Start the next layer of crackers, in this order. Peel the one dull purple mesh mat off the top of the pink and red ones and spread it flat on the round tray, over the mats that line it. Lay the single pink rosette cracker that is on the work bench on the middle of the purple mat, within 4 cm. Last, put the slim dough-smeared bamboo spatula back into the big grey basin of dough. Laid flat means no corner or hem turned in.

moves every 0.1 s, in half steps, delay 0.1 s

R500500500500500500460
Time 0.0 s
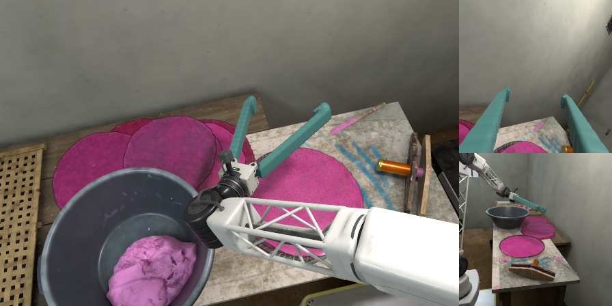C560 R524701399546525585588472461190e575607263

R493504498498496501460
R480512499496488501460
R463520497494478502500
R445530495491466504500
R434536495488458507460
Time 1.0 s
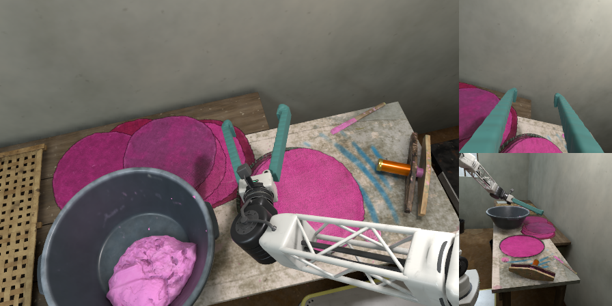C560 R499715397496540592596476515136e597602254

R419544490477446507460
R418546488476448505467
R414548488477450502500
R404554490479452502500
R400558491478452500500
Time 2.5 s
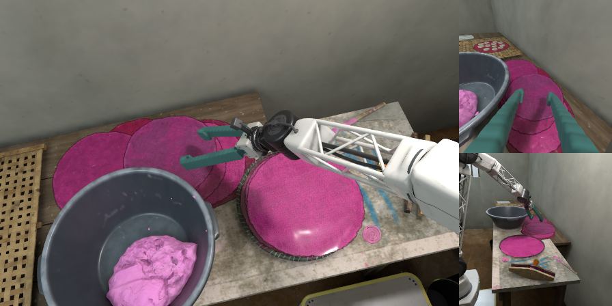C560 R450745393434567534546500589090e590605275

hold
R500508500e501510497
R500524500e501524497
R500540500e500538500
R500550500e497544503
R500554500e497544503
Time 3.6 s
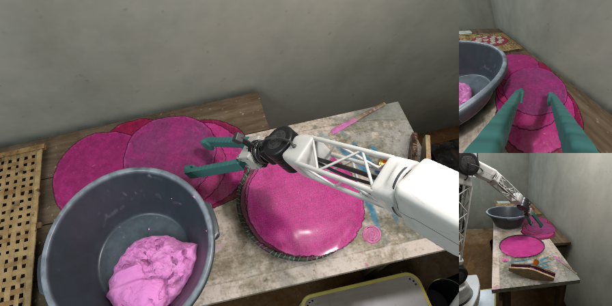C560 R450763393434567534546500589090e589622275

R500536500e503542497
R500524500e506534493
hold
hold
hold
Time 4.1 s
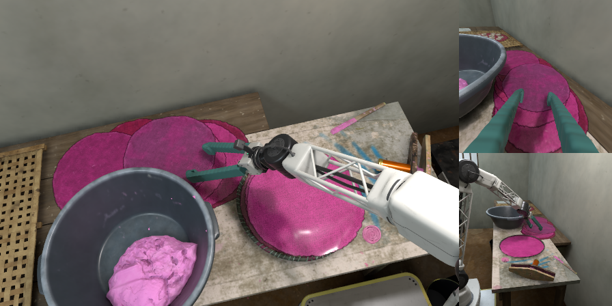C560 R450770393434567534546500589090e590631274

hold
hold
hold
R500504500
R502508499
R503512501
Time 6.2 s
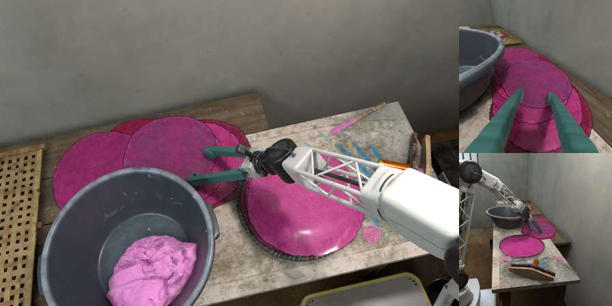C560 R451777393434567533546501589090e587631278

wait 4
R500502500500500500490
R500502500500500500490
R500502500500500500490
hold
R500502500502500499490
R500502500502500499490
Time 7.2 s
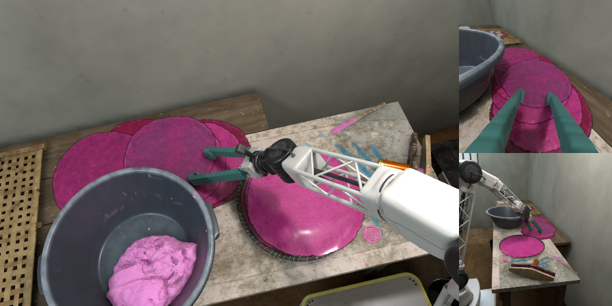C560 R451777393434567533546501589081e587631278

R500502500500500500490
R501502502500500500490
R501504502502500499490
R500504500502500499490
R500504500500500500490
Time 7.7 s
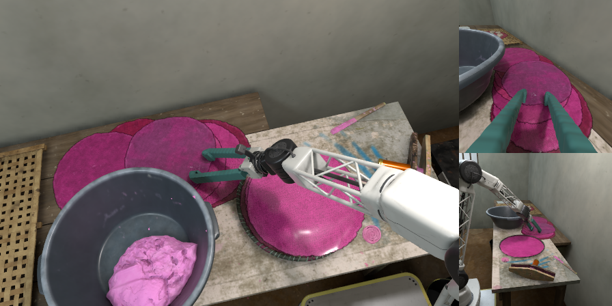C560 R451777393434567534546500589065e587631278

R501504502500500500490
R501504502502500499490
R501504502502500499490
R499504503500500500490
R499504503500500500490
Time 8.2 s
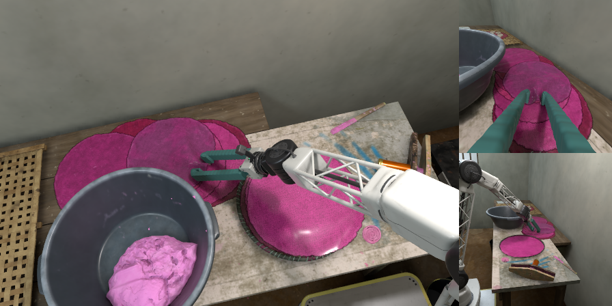C560 R451777393434567534546500589042e587631277

R500504500502500499490
R500504500502500499490
R501504502501500497490
R499504503499500498490
R499504503500500500490
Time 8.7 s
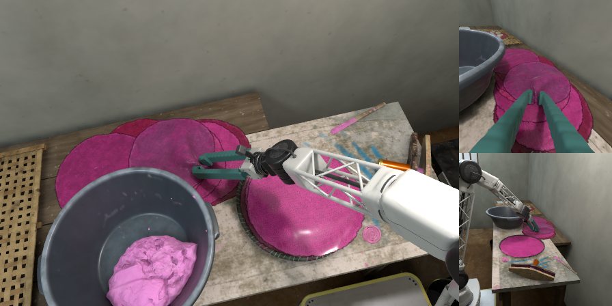C560 R451777393434567534546500589017e587631277

R501504502500500500492
R500504500502500499494
hold
hold
hold
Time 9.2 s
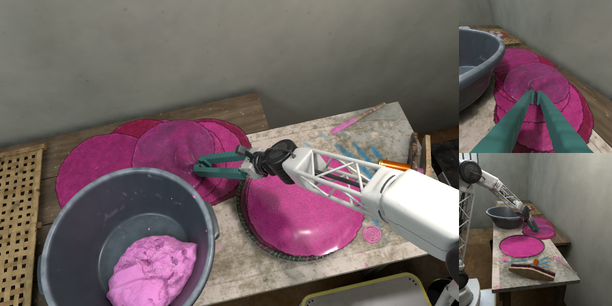C560 R451777393434567534546500589005e587631277

hold
R499504503500500500490
hold
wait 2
R500500500
R502496499
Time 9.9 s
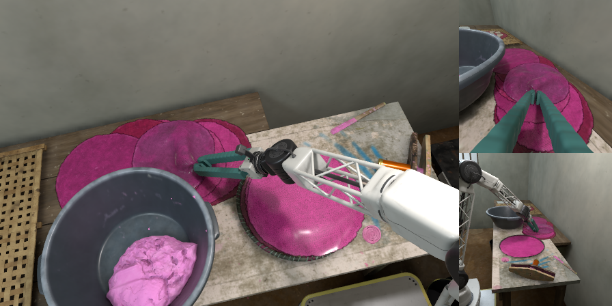C560 R451777393434567534546500589002e587631277

R502486499
R504476499
R504470499
R504470499
R504474499
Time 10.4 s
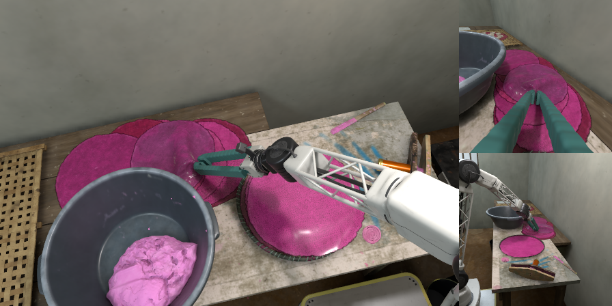C560 R451773393434567534546500589002e590631275

R504482499
R502492499
R501496502
hold
R500500500
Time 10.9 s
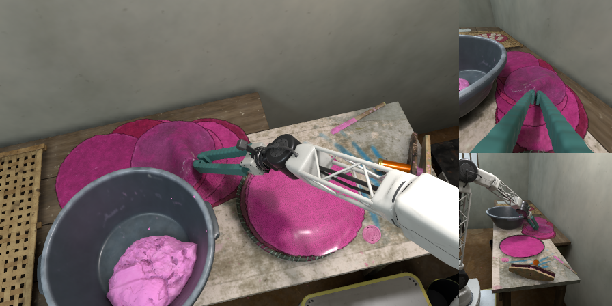C560 R452769393434567534546500589002e591630273

hold
hold
hold
hold
hold
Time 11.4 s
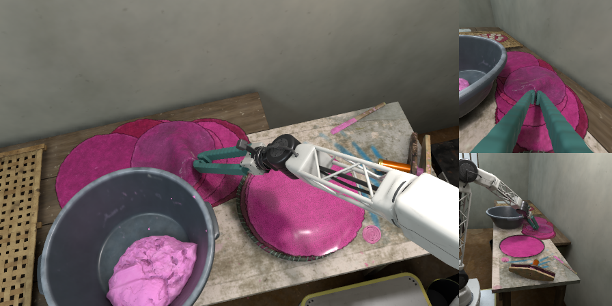C560 R452769393434567534546500589002e591630273

hold
hold
R500498500
R505492496496500495500
R510486494490498491500
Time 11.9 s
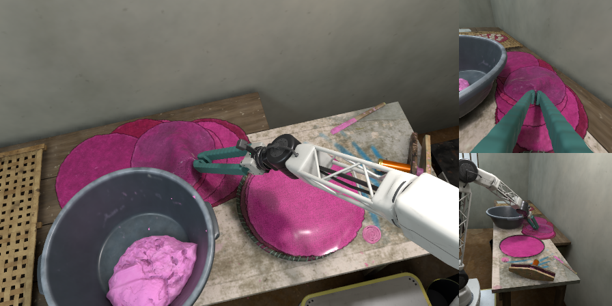C560 R452769393434567534546500589002e591630273

R516482492487498488500
R521482492485498484500
R524478491482498481500
R524480491481496477500
R532478488477494474500
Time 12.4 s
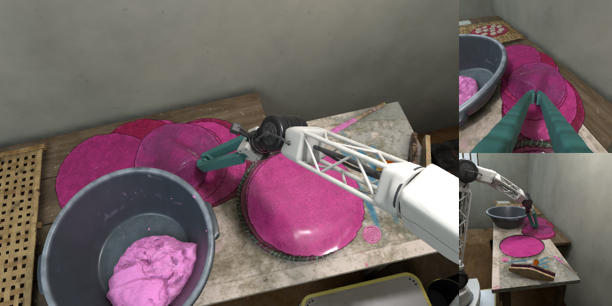C560 R457763390443579523545506589002e592630273

R542472482471494470500
R557466476471494468500
R575464467477494473500
R589464459484494480500
R597468457
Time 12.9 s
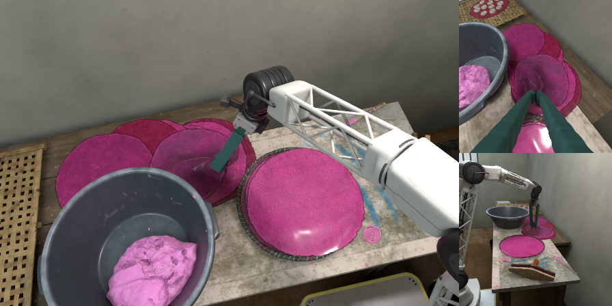C560 R472756384464593503543514589002e586632281

R598480454498496494500
R600488453
R602492454500498496500
R602494454500498496500
R601492455
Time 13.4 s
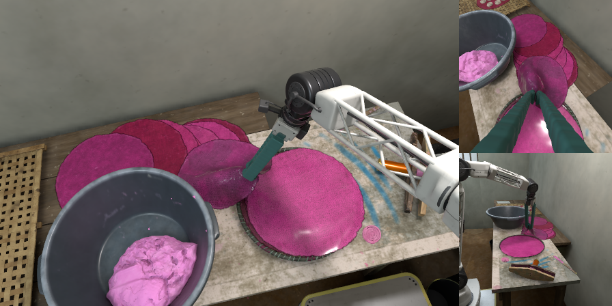C560 R498751373465594502541514590002e601628266

R601494457500498496500
R601494457502498495500
R601494457
R601494455502498493500
R601502455
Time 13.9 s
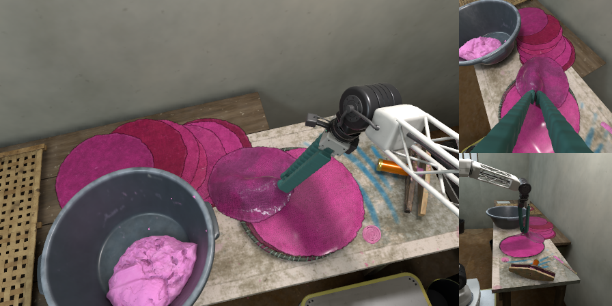C560 R528749360466594503540511591002e616626241

R599510458502498495500
R593524462504500500500
R583534464508500505500
R563536474510500509500
R542534482512500510500
